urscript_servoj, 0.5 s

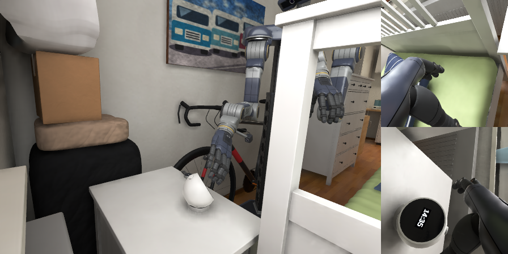R joints 21 16 0 74 -5 -43 -46, 550 -419 781, 10 -58 -81, 97 25 -6, 96, tips 15 -36 106, 21 130 107, 4 130 108, -13 131 105, -31 124 85. L joints -42 27 -6 103 -24 -103 37, 425 -50 962, 0 0 -100, -100 0 0, 96, tips 15 12 123, 21 -106 124, 4 -106 125, -13 -107 122, -28 -104 102. Torso joints 617. Camera 1162 -414 1043, -98 -11 -19, -12 99 4
servoj([0.3624, 0.2807, -0.0028, 1.2951, -0.0883, -0.7515, -0.8060]) # right
rq_move(0) # right
set_thumb([0.015, -0.036, 0.106]) # right
set_index([0.021, 0.130, 0.107]) # right
set_middle([0.004, 0.130, 0.108]) # right
set_ring([-0.013, 0.131, 0.105]) # right
set_little([-0.031, 0.124, 0.085]) # right
servoj([-0.7334, 0.4776, -0.1039, 1.7983, -0.4274, -1.7912, 0.6381]) # left
rq_move(0) # left
set_thumb([0.015, 0.012, 0.123]) # left
set_index([0.021, -0.106, 0.124]) # left
set_middle([0.004, -0.106, 0.125]) # left
set_ring([-0.013, -0.107, 0.122]) # left
set_little([-0.028, -0.104, 0.102]) # left
set_torso([0.617])

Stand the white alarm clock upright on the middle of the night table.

servoj([0.4098, 0.3182, 0.0051, 1.0213, -0.0432, -0.5130, -0.8715]) # right
set_thumb([0.015, -0.032, 0.111]) # right
set_index([0.021, 0.126, 0.111]) # right
set_middle([0.004, 0.126, 0.112]) # right
set_ring([-0.013, 0.126, 0.109]) # right
set_little([-0.029, 0.120, 0.090]) # right
